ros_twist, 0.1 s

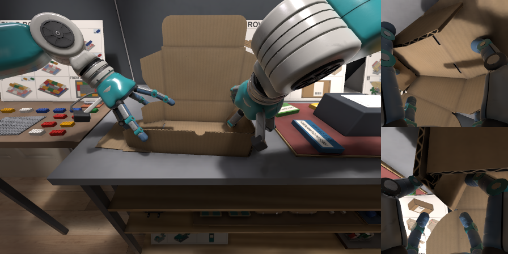R 468 -143 68, 66 -16 -73, 66 59 47, 69, tips 0 -41 123, 42 0 123, 0 41 123, -41 0 123. L 466 107 48, 2 -60 -80, -14 79 -60, 114, tips 0 53 127, 79 0 120, 0 -74 123, -74 0 122. Base. Head 0 36. Camera 163 0 241, 81 0 -58, 0 -100 0

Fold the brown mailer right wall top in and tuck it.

right_twist: {linear: {x: -0.015, y: 0.002, z: -0.016}, angular: {x: 0.14, y: 0.55, z: 0.22}}
right_gripper: {position: 0.065}
right_thumb: {thumb_x: 0.000, thumb_y: -0.085, thumb_z: 0.008}
right_index: {index_x: 0.097, index_y: 0.000, index_z: 0.018}
right_middle: {middle_x: 0.000, middle_y: 0.126, middle_z: 0.018}
right_ring: {ring_x: -0.116, ring_y: 0.000, ring_z: 0.028}
left_twist: {linear: {x: -0.001, y: 0.001, z: -0.010}, angular: {x: 0.00, y: 0.00, z: 0.00}}
left_gripper: {position: 0.126}
left_thumb: {thumb_x: 0.000, thumb_y: 0.000, thumb_z: 0.000}
left_index: {index_x: 0.000, index_y: 0.000, index_z: 0.000}
left_middle: {middle_x: 0.000, middle_y: 0.000, middle_z: 0.000}
left_ring: {ring_x: 0.000, ring_y: 0.000, ring_z: 0.000}
cmd_vel: {linear: {x: 0.000, y: 0.000}, angular: {z: 0.00}}
head: {pan: 0.00, tilt: 0.00}
